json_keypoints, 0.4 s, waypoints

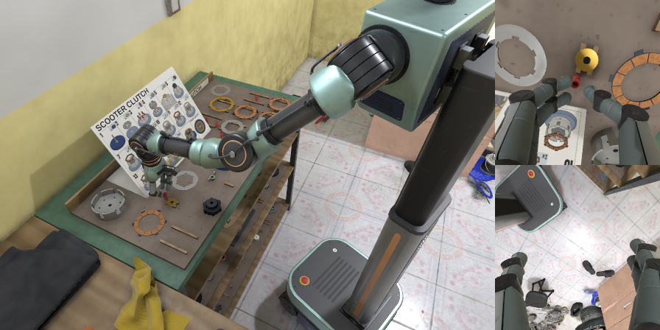R 286 -276 158, 0 0 -100, 87 -50 0, 126, tips 0 -75 146, 12 74 147, -12 74 147. L 528 516 63, 3 -5 -100, -47 88 -5, 14, tips 0 16 145, 12 -15 147, -12 -15 147. Base. Camera -224 815 940, 52 -48 -71, -69 -73 -1
{"right": {"points": [285.8, -275.4, 278.3, 222.5, -239.5, 158.1, 349.3, -312.1, 158.5], "thumb": [0.0, -74.9, 145.6], "index": [11.5, 73.7, 146.7], "middle": [-11.5, 73.7, 146.7]}, "left": {"points": [524.8, 521.2, 183.0, 519.9, 530.6, 62.3, 536.1, 500.5, 64.2], "thumb": [0.0, 16.5, 145.1], "index": [11.5, -14.9, 146.9], "middle": [-11.5, -14.9, 146.7]}, "base": [0.0, 0.0, 0.000]}

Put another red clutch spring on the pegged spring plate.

{"right": {"points": [285.7, -275.5, 278.3, 222.5, -239.7, 158.0, 349.3, -312.3, 158.5], "index": [11.5, 73.6, 146.8], "middle": [-11.5, 73.6, 146.8]}, "left": {"points": [527.3, 519.3, 158.2, 522.2, 529.0, 37.4, 538.8, 498.3, 39.3], "thumb": [0.0, 16.7, 145.2], "index": [11.5, -15.7, 147.0], "middle": [-11.5, -15.7, 146.8]}, "base": [-0.1, -0.1, 0.000]}
